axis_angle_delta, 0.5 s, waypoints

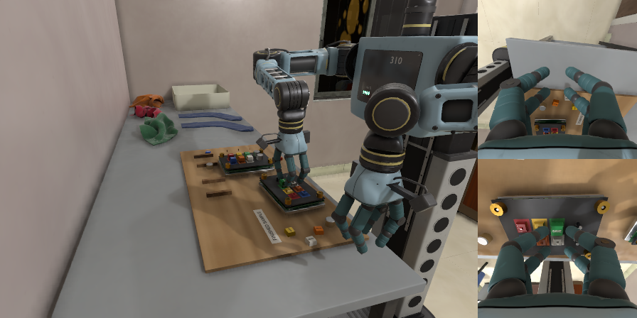R 379 20 62, -7 -1 -100, 6 -100 0, 23, tips 19 -20 131, 19 20 131, -19 19 131, -19 -19 131. L 381 313 92, 0 0 -100, 100 9 0, 22, tips 19 19 132, 19 -19 131, -19 -19 131, -19 19 131. Base. Camera 693 629 403, -25 -89 -39, -96 27 0

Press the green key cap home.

right position: 0.0 0.7 1.1; gripper: 2.3; thumb: 0.0 0.0 0.0; index: 0.0 0.0 0.0; middle: 0.0 0.0 0.0; ring: 0.0 0.1 0.0
left position: 0.0 0.0 0.0; gripper: 2.2; thumb: 0.0 0.0 0.0; index: 0.0 0.0 0.0; middle: 0.0 0.0 0.0; ring: 0.0 -0.1 0.0
base: 0.0 0.0 0.0
